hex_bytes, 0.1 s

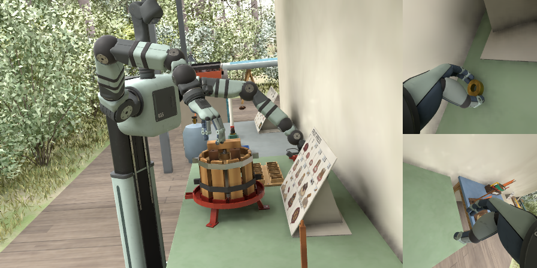R 2 298 1138, 1 100 0, 55 0 -83, 53, tips 13 6 104, 20 72 105, 6 72 105, -8 34 55. L 443 673 1712, 0 100 0, -83 0 55, 43, tips 13 -12 104, 20 -68 105, 5 -67 105, -8 -34 55. Base. Camera 686, -2 24 97, 99 10 0

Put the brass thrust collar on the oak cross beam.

80080080080080080057480080080080080080080080080080080080080080080080080080091380A7E8800800815803800823803800800800800800800
